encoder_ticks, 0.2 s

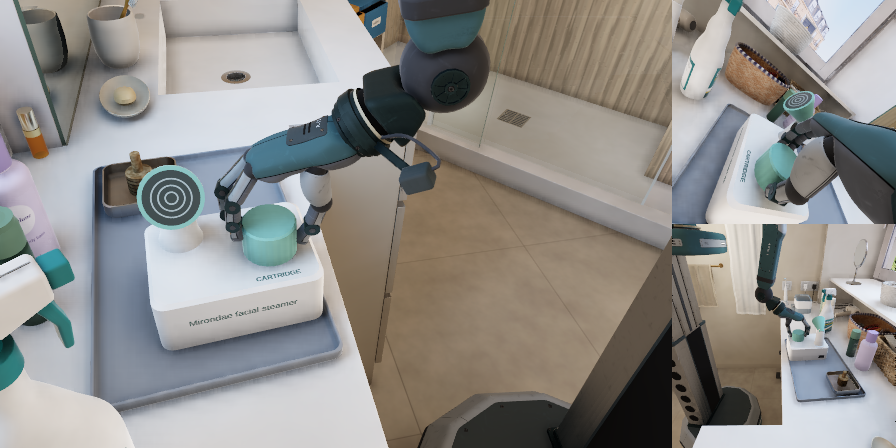R joints 4 79 113 -61 4, 519 -17 955, 21 2 -98, 97 -12 20, 51, tips 9 14 124, 25 79 126, 7 81 125. Torso joints 976. Base. Camera 498 415 1344, -8 -75 -66, -100 8 4
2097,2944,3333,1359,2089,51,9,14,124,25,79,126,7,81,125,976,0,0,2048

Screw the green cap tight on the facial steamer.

2105,2957,3331,1337,2172,36,20,39,120,23,68,124,6,67,122,976,0,0,2048
